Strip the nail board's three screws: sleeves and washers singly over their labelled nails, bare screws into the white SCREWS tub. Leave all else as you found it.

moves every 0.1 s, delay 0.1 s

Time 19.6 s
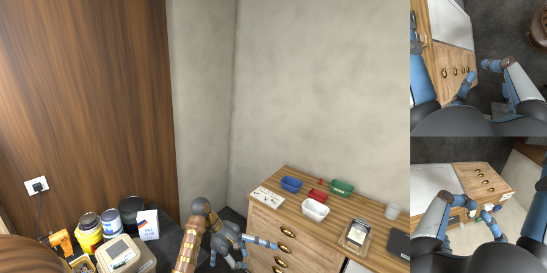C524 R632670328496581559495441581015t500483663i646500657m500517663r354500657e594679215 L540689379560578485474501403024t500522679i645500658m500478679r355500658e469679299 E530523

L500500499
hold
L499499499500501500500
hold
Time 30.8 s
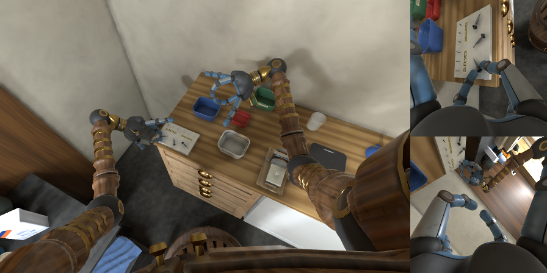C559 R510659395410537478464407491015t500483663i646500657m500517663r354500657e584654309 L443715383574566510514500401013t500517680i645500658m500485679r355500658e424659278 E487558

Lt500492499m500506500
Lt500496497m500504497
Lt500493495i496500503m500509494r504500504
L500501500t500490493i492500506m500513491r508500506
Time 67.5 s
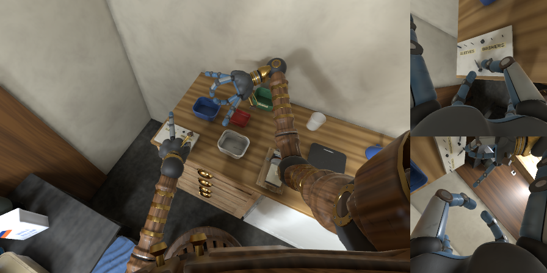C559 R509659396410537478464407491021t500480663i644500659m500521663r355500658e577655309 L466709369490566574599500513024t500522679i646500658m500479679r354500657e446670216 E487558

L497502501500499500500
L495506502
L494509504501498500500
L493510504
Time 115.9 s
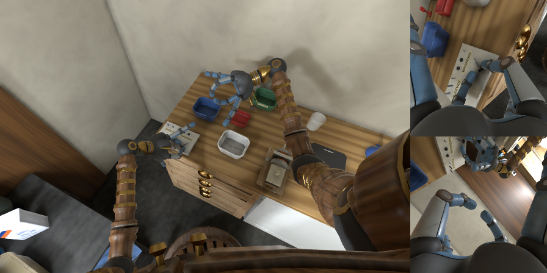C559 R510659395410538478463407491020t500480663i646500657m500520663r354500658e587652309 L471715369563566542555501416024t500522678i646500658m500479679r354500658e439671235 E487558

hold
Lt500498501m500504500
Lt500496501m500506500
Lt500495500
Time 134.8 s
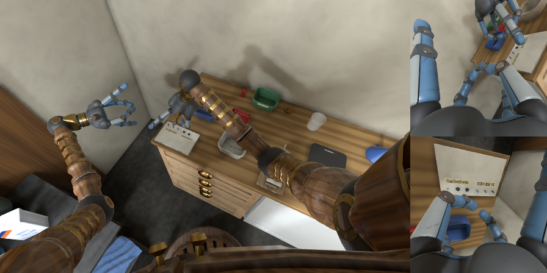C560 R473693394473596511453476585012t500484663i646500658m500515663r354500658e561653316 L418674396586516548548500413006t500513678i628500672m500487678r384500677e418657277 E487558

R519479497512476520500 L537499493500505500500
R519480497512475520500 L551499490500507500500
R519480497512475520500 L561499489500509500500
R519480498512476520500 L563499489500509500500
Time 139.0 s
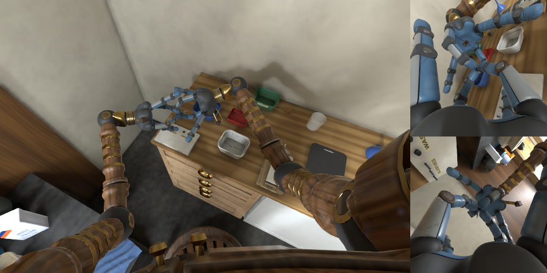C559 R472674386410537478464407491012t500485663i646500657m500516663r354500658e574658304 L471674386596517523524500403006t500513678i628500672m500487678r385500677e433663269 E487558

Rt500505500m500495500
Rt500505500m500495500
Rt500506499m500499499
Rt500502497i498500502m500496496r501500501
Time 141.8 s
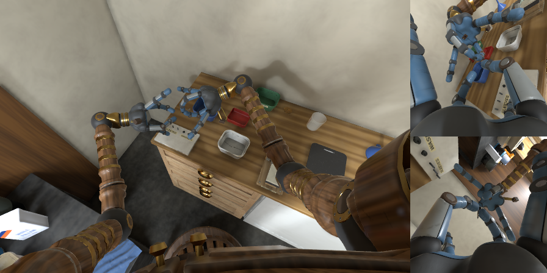C560 R479672388410537479464407491005t500488663i635500667m500513663r362500665e575658304 L464674384595517526526500403023t500521679i646500658m500479679r354500658e431664268 E487558

R540498496500509499500 L488499496500497500500
R548503488500514499500e501518455 L496499497
R554507483500518498500
R556508480499518498500
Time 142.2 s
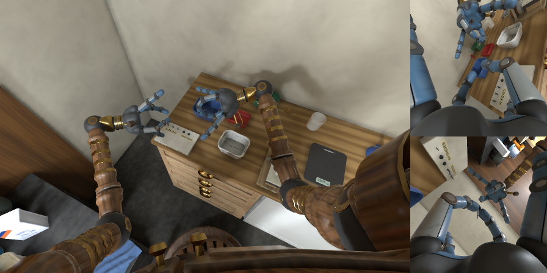C560 R498672386408539495461408498005t500488663i634500667m500513663r362500665e577663291 L458674383594517529530500404023t500521679i646500657m500479679r354500658e430665265 E487558

R554509478499518498500
R553510476500518498500
R552509473499518498500
R550510469499517498500
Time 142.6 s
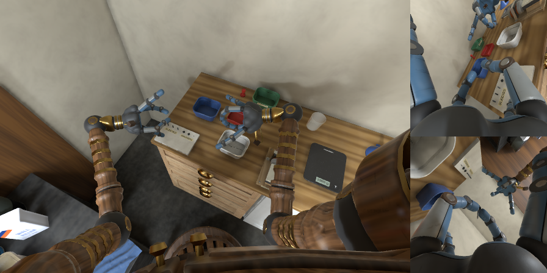C559 R523676377411541522460409510005t500488663i634500667m500513663r362500665e561670266 L458674384594517529529500404023t500521679i646500657m500479679r354500658e430664266 E487558

R549511467499517497500
R536520474496514492500
R517531485493508485500
R503535495490503480500
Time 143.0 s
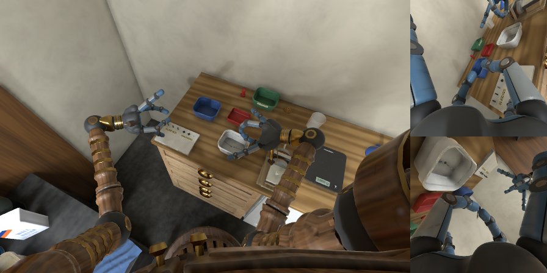C559 R542684366423550540456413523005t500488663i635500667m500513663r362500665e542670252 L459674384594517529529500404023t500521679i646500657m500479679r354500658e430664266 E487558

R494533501487501477500e502500501
R492523504486500475500
R493511503487500475500
R494505502487500475500
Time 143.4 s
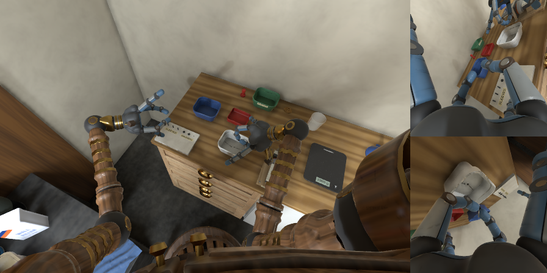C559 R541698366446579529431439538005t500488663i634500667m500513663r362500665e543670251 L459674384594517529529500404023t500521679i646500657m500479679r354500658e431664266 E487558

R494504501487500475500
R495503501489500479500
R496502502492500484500
R498501501495499490500
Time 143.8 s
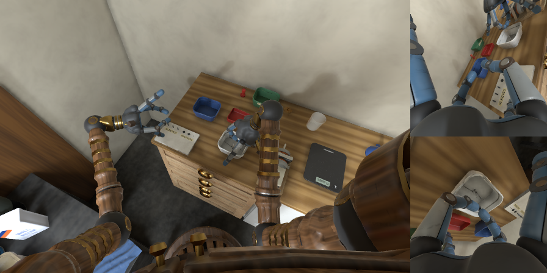C559 R540700367476596513416473547005t500488663i634500667m500513663r362500665e552671259 L459674384594517529529500404023t500521679i646500657m500479679r354500658e431664266 E487558

R499501499
hold
hold
Rt500502499m500496497
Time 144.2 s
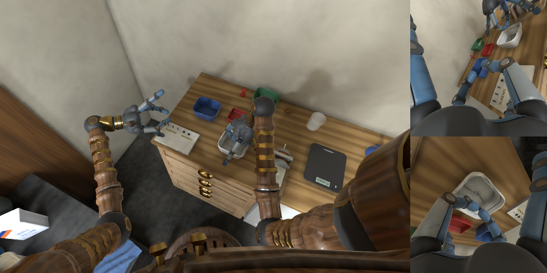C559 R540701367482598510414480547005t500488663i634500667m500513663r362500665e555671263 L459674384594517529529500404023t500521679i646500657m500479679r354500658e430664266 E487558

L500500499
hold
hold
hold
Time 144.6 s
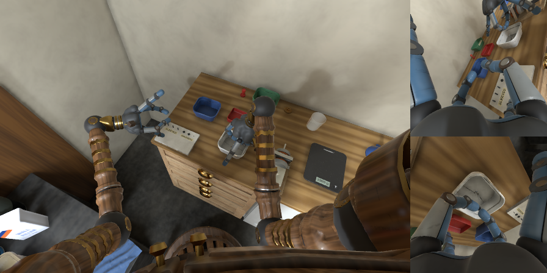C559 R540701367482598510414479547005t500488664i634500667m500512663r362500665e555671263 L459675384594517529529500404023t500521679i646500657m500479679r354500658e430664266 E487558

hold
hold
hold
hold
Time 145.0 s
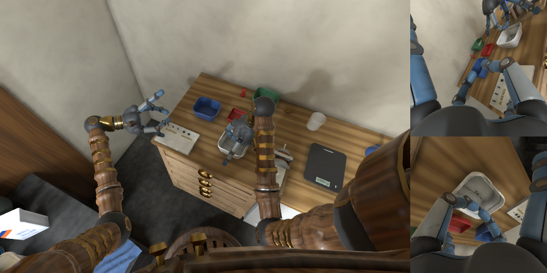C559 R540701367482598510414479547005t500488664i634500667m500512663r362500665e555671263 L459674384594517529529500404023t500521679i646500657m500479679r354500658e430664266 E487558

hold
hold
R500486499502500501500
R499473499505500501500
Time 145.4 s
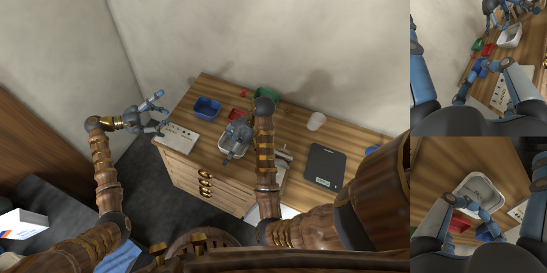C559 R539700367482598510414479547005t500488664i634500667m500512663r362500665e555671263 L459674384594517529529500404023t500521679i646500657m500479679r354500658e430664266 E487558

R495464500511498501500
R487463503516494501500
R471476510515488498500
R456493518513482495500
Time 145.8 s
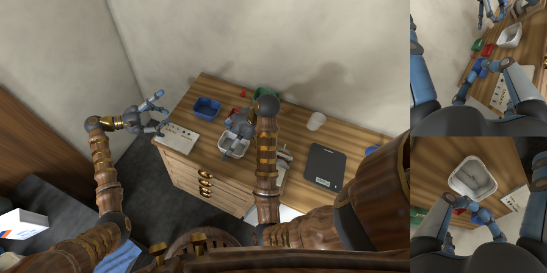C559 R535685369480594527412470536005t500488664i634500667m500512663r362500665e553671260 L459674384594517529529500404023t500521679i646500657m500479679r354500658e430664266 E487558

R447503521512478493500
R444506520512477492500
R443506516512476492500
R444506513512475492500
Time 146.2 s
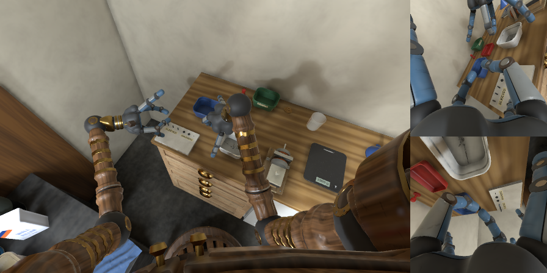C559 R511686379480591536402478500005t500488664i634500667m500512663r362500665e555671265 L459675384594517529529500404023t500521679i646500657m500479679r354500658e431664266 E487558

R447507511510476492500e513496529
R453510509506479492500
R471516507497486492500
R485520504488493492500
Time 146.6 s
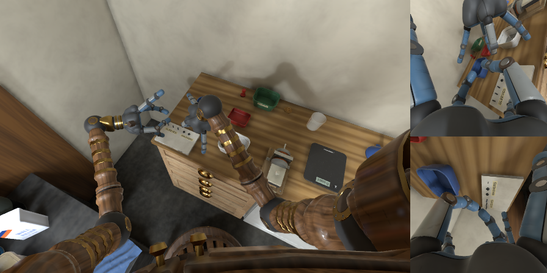C559 R490690384480590538406493466005t500488664i634500667m500512663r362500665e561669278 L459674384594517529529500404023t500521679i646500657m500479679r354500658e431664266 E487558

R495523503482497490500
R499525502479499489500
R500526502481500490500
R500528500485500492500
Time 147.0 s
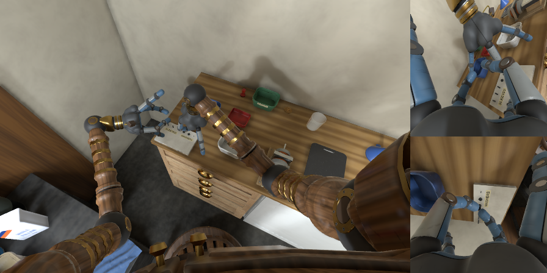C560 R487702384494599511407499464005t500488664i634500667m500512663r362500665e564660303 L459674383594517529529500404023t500521679i646500657m500479679r354500658e431664265 E487558

R500526499491500496500
R501522499
R501515499
R501509499500500500500
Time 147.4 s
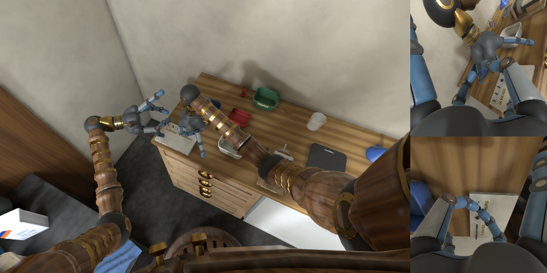C560 R488713384500600500407500464005t500488664i634500667m500512663r362500665e561656311 L459674383594517529529500404023t500521679i646500657m500479679r354500658e431664265 E487558

R501504499
hold
hold
hold
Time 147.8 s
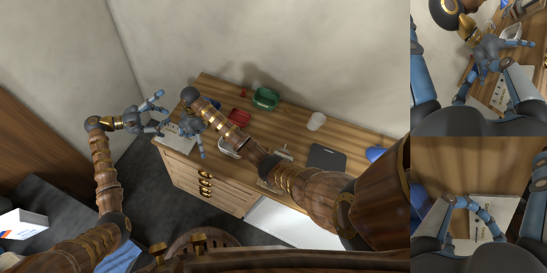C559 R488715384500600500407500464005t500488664i634500667m500512663r362500665e561656310 L459674383594517529529500404023t500521679i646500657m500479679r354500658e431664265 E487558

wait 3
R501499499
hold
hold
Rt500503498m501497499
hold
hold
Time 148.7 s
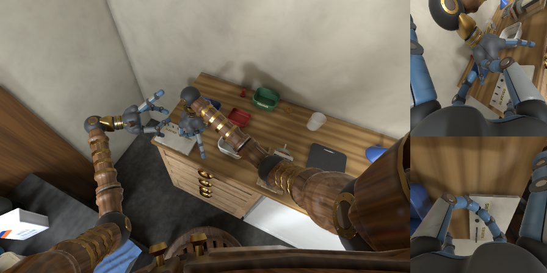C559 R488715384500600500407500464005t500488664i634500667m500513664r362500665e561656310 L459674383594517529529500404023t500521679i646500657m500479679r354500658e431664265 E487558

R501500499
R501501499
R500503499
R500505499
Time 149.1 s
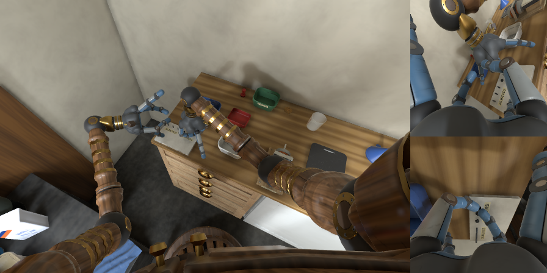C559 R488715384500600500407500464005t500488663i634500667m500513664r362500665e561656310 L459674383594517529529500404023t500521679i646500657m500479679r354500658e431664265 E487558

R500504498m500496497
R500503498
hold
hold
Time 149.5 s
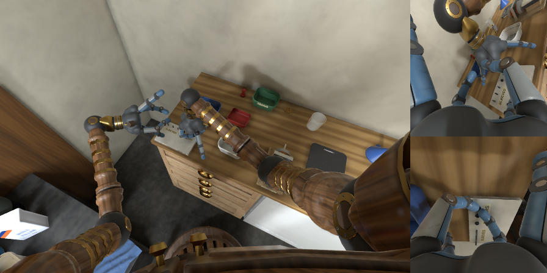C559 R488718384500600500407500464005t500488663i634500667m500513664r362500665e560657309 L459674383594517529529500404023t500521679i646500657m500479679r354500658e431664265 E487558

hold
hold
Rt500502499m500497498r499500499
Rt500501499m500499499
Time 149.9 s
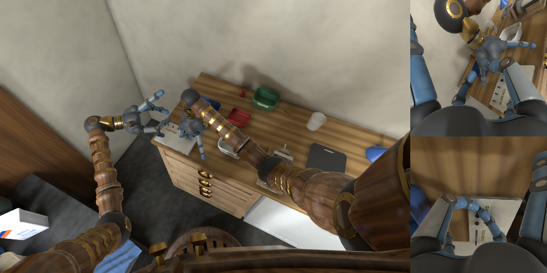C559 R488718384500600500407500464005t500488664i634500667m500513664r362500665e560657309 L459674383594517529529500404023t500521679i646500657m500479679r354500658e431664265 E487558

Rt500499500m500501500r499500500
Rm500502500
Rt500498500m500503500
Rt500494500i504500497m500506500r496500497
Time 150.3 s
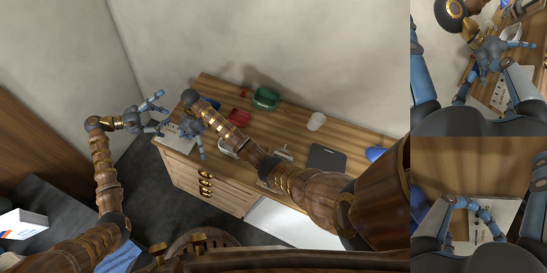C559 R488718384500600500407500464007t500487664i634500667m500514664r363500665e560657309 L459674383594517529529500404023t500521679i646500657m500479679r354500658e431664265 E487558

Rt500493499i508500494m500507499r494500495
Ri509500493r494500495
Ri507500495m500502500
Ri504500497r496500496
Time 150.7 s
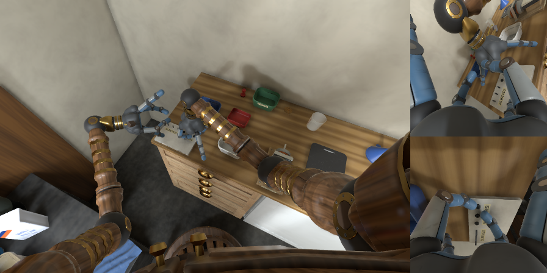C559 R488718384500600500407500464020t500480663i643500660m500520663r358500661e560657309 L459674383594517529529500404023t500521679i646500657m500479679r354500658e431664265 E487558

R501498499i502500498
R501494499r497500497
R501488499r495500496
R503478499
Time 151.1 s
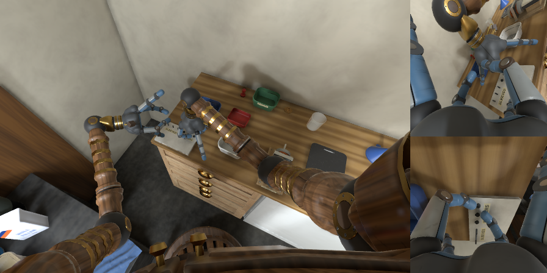C559 R488716384500600500407500464021t500480663i645500658m500520663r358500661e561657309 L459674383594517529529500404023t500521679i646500657m500479679r354500658e431664265 E487558

R507469498502500501500r497500497
R520465494506500501500
R534465489509499501500
R541468487510500502500
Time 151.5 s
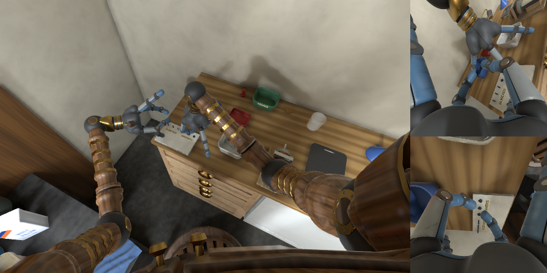C560 R494702382499600507407501463021t500480663i646500658m500520663r354500657e564658306 L459674383594517529529500404023t500521679i646500657m500479679r354500658e431664265 E487558

R543472487511500502500
R543474487511500501500
R542475487511500501500
R541476488511500501500
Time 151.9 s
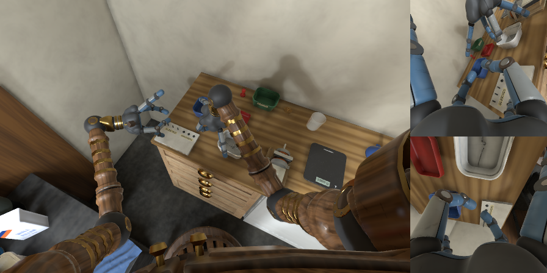C559 R513689378494597524407503463021t500480663i646500658m500520663r354500657e566667285 L458674383594517529529500404023t500521679i646500657m500479679r354500658e430664266 E487558

R540477488510501501500
R539477488510501501500
R535480490509501500500
R528484492508501499500
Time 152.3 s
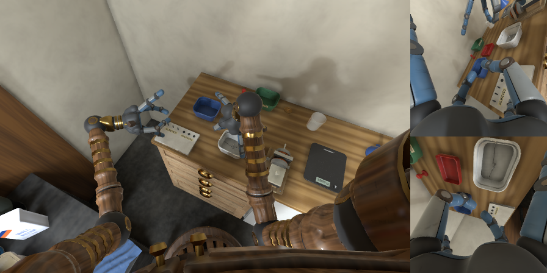C559 R531678374491592539407506465021t500480663i646500658m500520663r354500657e553671262 L459674384594517529529500404023t500521679i646500657m500479679r354500658e431664266 E487558

R517491495505500499500
hold
R501500499
hold
